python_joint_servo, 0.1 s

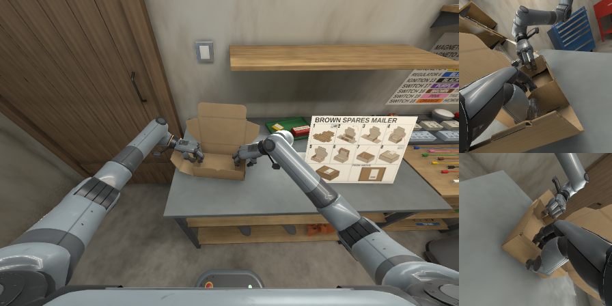R joints 25 29 -28 100 63 -68 -49, 573 -66 854, 19 9 -98, 13 99 11, 34, tips 17 24 123, 26 74 125, 6 73 124, -13 41 62. L joints 44 34 -29 56 108 -84 -81, 596 149 839, -13 -38 -91, 0 92 -38, 0, tips 16 -39 105, 25 -54 110, 6 -45 63, -14 -43 55. Torso joints 668. Base. Head 0 48. Camera 128 1 1421, 67 0 -74, 0 -100 0
right.servo_j([0.437, 0.504, -0.483, 1.739, 1.097, -1.190, -0.856])
right.gripper.move(0.034)
right.move_thumb(0.017, 0.024, 0.123)
right.move_index(0.026, 0.074, 0.125)
right.move_middle(0.006, 0.073, 0.124)
right.move_ring(-0.013, 0.041, 0.062)
left.servo_j([0.763, 0.593, -0.509, 0.978, 1.888, -1.458, -1.407])
left.gripper.move(0.000)
left.move_thumb(0.016, -0.039, 0.105)
left.move_index(0.025, -0.054, 0.110)
left.move_middle(0.006, -0.045, 0.063)
left.move_ring(-0.014, -0.043, 0.055)
torso.move(0.668)
base.move(0.000, 0.000, 0.000)
head.move(0.001, 0.837)

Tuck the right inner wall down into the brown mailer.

right.servo_j([0.435, 0.502, -0.483, 1.735, 1.097, -1.185, -0.862])
right.gripper.move(0.026)
right.move_thumb(0.018, 0.027, 0.122)
right.move_index(0.026, 0.069, 0.124)
right.move_middle(0.006, 0.069, 0.123)
left.servo_j([0.769, 0.583, -0.511, 0.949, 1.885, -1.463, -1.415])
left.move_thumb(0.018, -0.046, 0.103)
left.move_index(0.024, -0.042, 0.102)
left.move_ring(-0.013, -0.043, 0.056)
